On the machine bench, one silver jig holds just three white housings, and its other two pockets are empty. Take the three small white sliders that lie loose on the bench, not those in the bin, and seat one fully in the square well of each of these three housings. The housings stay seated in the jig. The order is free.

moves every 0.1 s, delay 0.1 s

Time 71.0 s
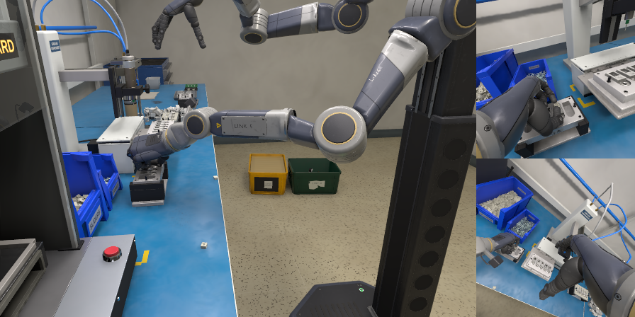C522 R464512490500600500401500489096t515488623i521606624m504606625r487607622l472604602e517502554 L441587459472585545596525513002t518466606i518443608m507455562r490458556l478459551e551549405

L501499499497499500500
L502499501494499499500
L502499501491498499500
L502498501490497499500
L502499501489497499500e492494506
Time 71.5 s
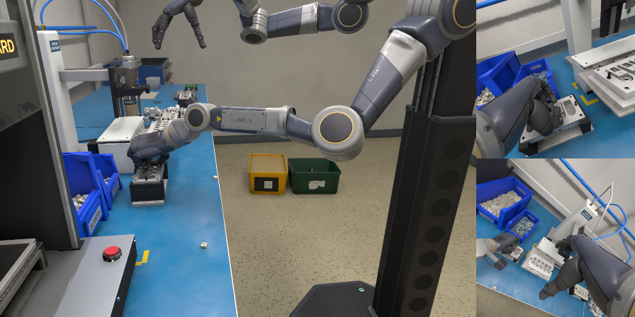C522 R464512490500600500401500489096t515488623i521606624m504606625r487607622l472604602e517502554 L441587459472591532596525513002t518466606i518443608m507455562r490458556l478459551e550549407

L501499501489497499500
L501499501489497499500
L501499501489497498500
L501499502489497498500
L501499502490497496500
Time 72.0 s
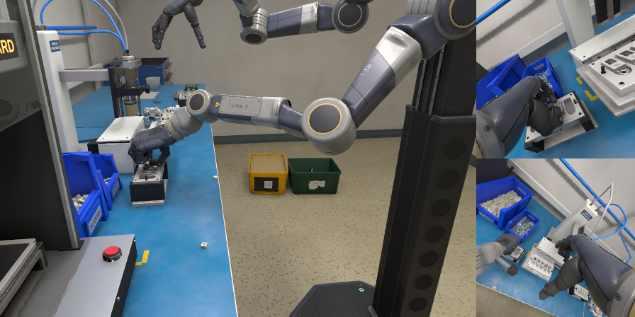C522 R464512490500600500401500489096t515488623i521606624m504606625r487607622l472604602e517501555 L441587459474596513596524513002t518466606i518443608m507455562r490458556l478459551e546546411

L502499501492498495500
L501499500496499494500
L501500500500500492500
L501499500502500491500
L501499500502500491500
